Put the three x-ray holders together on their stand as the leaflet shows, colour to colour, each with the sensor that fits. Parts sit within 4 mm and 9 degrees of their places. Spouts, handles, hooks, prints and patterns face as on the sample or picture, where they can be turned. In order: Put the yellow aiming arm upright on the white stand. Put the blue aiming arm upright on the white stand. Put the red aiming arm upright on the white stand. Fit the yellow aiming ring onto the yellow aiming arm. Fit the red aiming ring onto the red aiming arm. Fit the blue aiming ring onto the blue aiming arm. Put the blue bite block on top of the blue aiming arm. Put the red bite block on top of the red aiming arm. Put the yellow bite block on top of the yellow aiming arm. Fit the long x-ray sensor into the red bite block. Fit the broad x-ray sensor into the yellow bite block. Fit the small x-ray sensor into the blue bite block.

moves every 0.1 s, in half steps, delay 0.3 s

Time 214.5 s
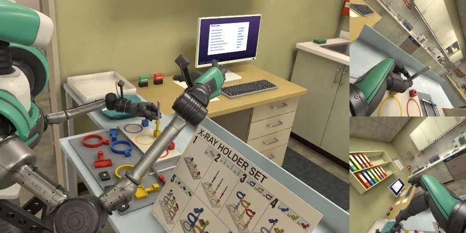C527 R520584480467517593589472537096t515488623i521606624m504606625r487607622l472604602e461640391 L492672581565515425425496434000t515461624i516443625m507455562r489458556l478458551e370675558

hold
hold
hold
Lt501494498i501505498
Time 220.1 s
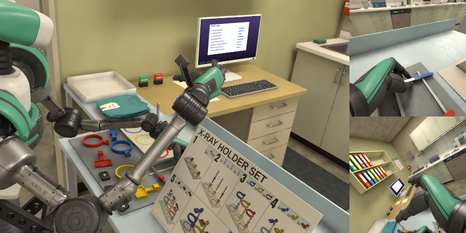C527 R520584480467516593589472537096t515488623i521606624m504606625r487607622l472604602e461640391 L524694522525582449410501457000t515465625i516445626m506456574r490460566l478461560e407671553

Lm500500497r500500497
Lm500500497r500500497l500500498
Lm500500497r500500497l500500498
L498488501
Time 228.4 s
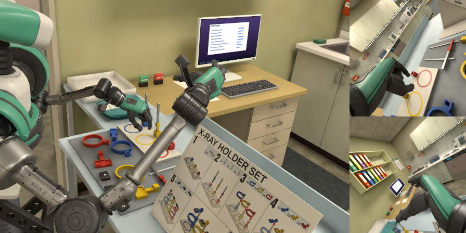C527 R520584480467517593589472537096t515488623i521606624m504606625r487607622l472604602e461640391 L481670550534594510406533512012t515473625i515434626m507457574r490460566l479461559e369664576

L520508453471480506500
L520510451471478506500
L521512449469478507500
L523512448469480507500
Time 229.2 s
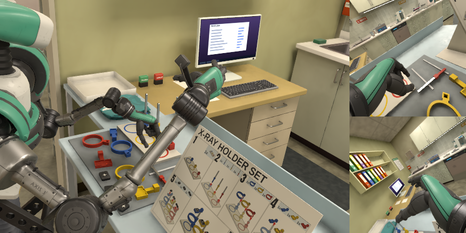C527 R520584480467517593589472537096t515488623i521606624m504606625r487607622l472604602e461640391 L490673528526593476406519470012t515473625i515434626m507457574r490460566l479461559e385677555

L517530462476484504500e500506471
L510530476480488503500e496500499
L505526488486490502500e491500505
L501518496
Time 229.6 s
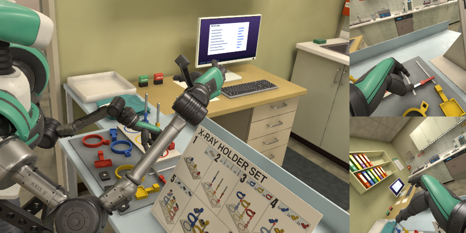C527 R520584480467517593589472537096t515488623i521606624m504606625r487607622l472604602e461640391 L495678517527587460411507455012t515473625i515434626m507457574r490460566l479461559e388680543

hold
hold
hold
hold
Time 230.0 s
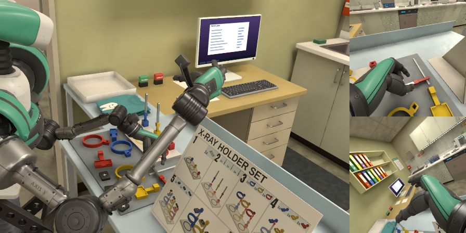C527 R520584480467517593589472537096t515488623i521606624m504606625r487607622l472604602e461640391 L497683513529583453415500448012t515473625i515434626m507457574r490460566l479461559e387680542

hold
hold
L501498502
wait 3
L500510500
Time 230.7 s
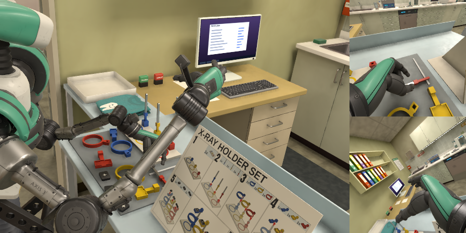C527 R520584480467516593589472537096t515488623i521606624m504606625r487607622l472604602e461640392 L497683513529583453415500448012t515473625i515434626m507457574r490460566l479461559e387680542

L500522500498500501500
L502534499498500499500
L502538499
L500536500
L500530500
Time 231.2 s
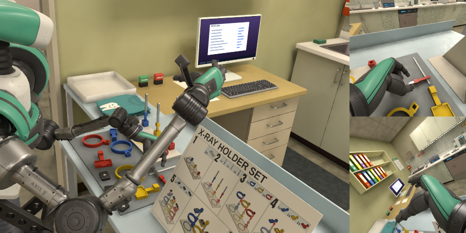C527 R520584480467516593589472537096t515488623i521606624m504606625r487607622l472604602e461640392 L497686513529583452415500448012t515473625i515434626m507457574r490460566l479461559e386681542

L500520500
L500512500
L500506500
hold
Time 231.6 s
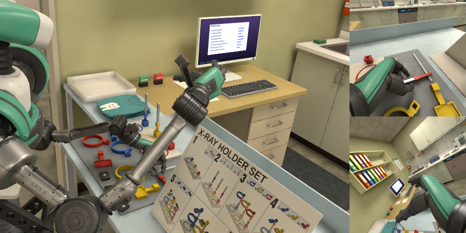C527 R520584480467517593589472537096t515488623i521606624m504606625r487607622l472604602e461640391 L497693513529583452415500448012t515473625i515434626m507457574r490460566l479461559e383681542

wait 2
Lt500492499i500506500
L500498500
Li501507500
Lt500496500i501507500
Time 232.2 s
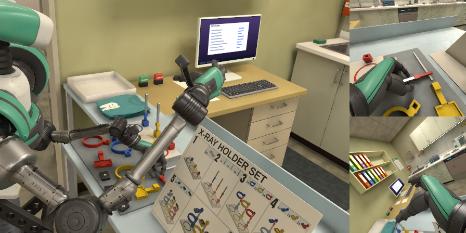C527 R520584480467516593589472537096t515488623i521606624m504606625r487607622l472604602e461640391 L497694513529583452415500448012t515473625i515434626m507457574r490460566l479461559e382681542

Lt500497500i501506500
Lt500496500i501507499
Lt501497499i501505498
Lt501492497i501508497m500500498r500500498l500499499
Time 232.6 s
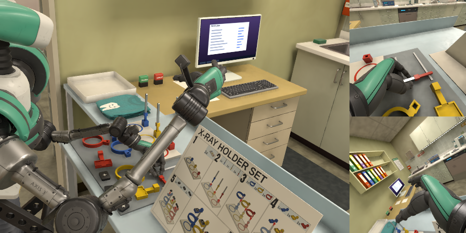C527 R520584480467516593589472537096t515488623i521606624m504606625r487607622l472604602e461640391 L497694513530583452415500448000t515465624i516442626m507457574r490460566l479461559e382681542

Lt501488495i502512495m500500497r500500497l501500497
Lt501488496m500500497l501500497
Lm500500497r500500497l501500497
Lm500500497r499500497
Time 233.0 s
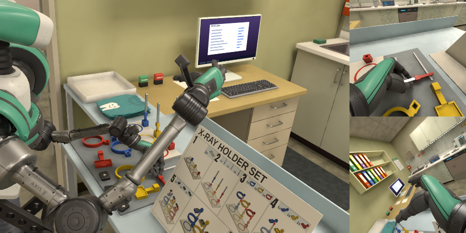C527 R520584480467516593589472537096t515488623i521606624m504606625r487607622l472604602e461640391 L497694513530583452415500448000t515464624i516445626m507457574r490459565l479461559e382681542

Lm500500497l500500498
Lm500500497r500500497l500500498
hold
L500488500m500500497r500499497l500499498
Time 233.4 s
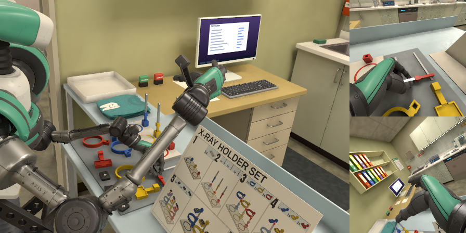C527 R520584480467516593589472537096t515488623i521606624m504606625r487607622l472604602e461640391 L497694513530583452415500448000t515464624i516445625m507456569r490460561l479461555e382681542

L500470500
L500456500506502498500t502488496m500500497
L501452502516510498500m500499498r500499499l500499499
L502452506524516497500
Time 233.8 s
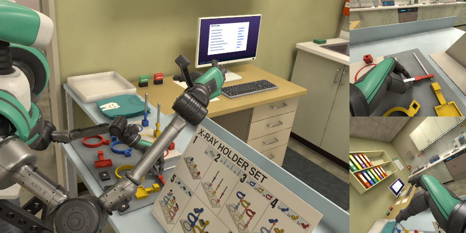C527 R520584480467516593589472537096t515488623i521606624m504606625r487607622l472604602e461640391 L497693513530583452415500448000t515464624i516445625m507456565r490459558l479460552e383681542

L503452512528520496500
L504456515529522494500r499499499l500499499
L505460517529522494500
L505464519529520494500
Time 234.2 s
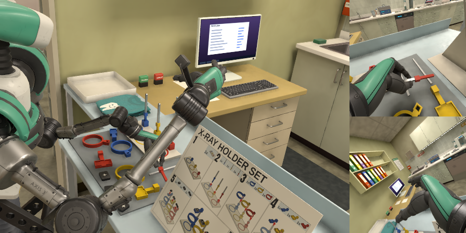C527 R520584480467516593589472537096t515488623i521606624m504606625r487607622l472604602e461640391 L498683514528588461411508455000t515464624i516445626m507455563r490458556l478459551e387680544

L505468519530520496500
L506472521530522496500
L506474521529522494500
L506476523529522494500
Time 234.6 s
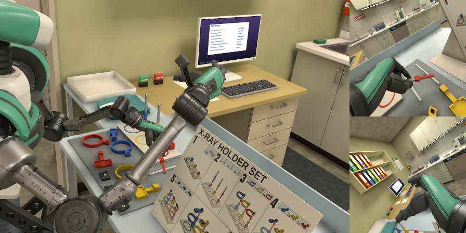C527 R520584480467516593589472537096t515488623i521606624m504606625r487607622l472604602e461640392 L499675519526594477406520472000t515464624i516445626m507455563r490458556l478458551e393676552

L504478524529522494500
L504480524529522494500
L504482524529522494500
L505482526529520492500
